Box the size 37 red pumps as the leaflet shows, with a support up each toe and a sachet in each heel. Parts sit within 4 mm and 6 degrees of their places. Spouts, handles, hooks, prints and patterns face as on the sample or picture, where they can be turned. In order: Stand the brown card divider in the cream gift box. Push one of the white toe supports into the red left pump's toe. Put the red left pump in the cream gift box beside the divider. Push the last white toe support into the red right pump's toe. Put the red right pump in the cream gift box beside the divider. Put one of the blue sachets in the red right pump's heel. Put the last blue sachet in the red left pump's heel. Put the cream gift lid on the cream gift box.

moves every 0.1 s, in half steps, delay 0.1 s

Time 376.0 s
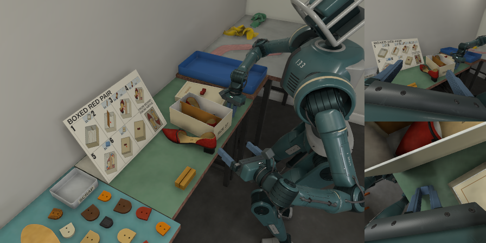C540 R556730533488599488428500570020e603671603 L537665412452507588586524545110e628695383

R500442500
R502418499500498496500
R500404496498496489500
R487400483496494486500
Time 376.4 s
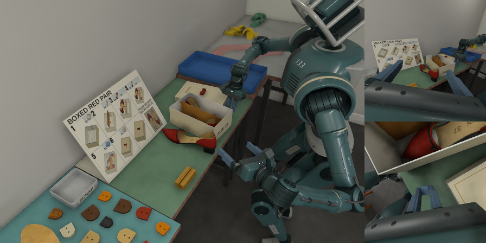C540 R556720533490599487428501569019e601667604 L537665412452507588586524545110e628695383

R470410467496494483500
R449436449496494483500
R430462435496494483500
R421482427498496485500
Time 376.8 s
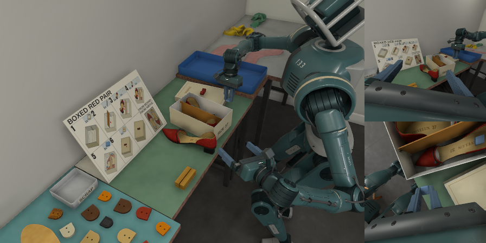C540 R550701527501599484426511566019e588660598 L537665412452507588586524545110e628696383

R420494426497496488500
R420502426497496488500
R424506430497496488500
R439512444499496491500
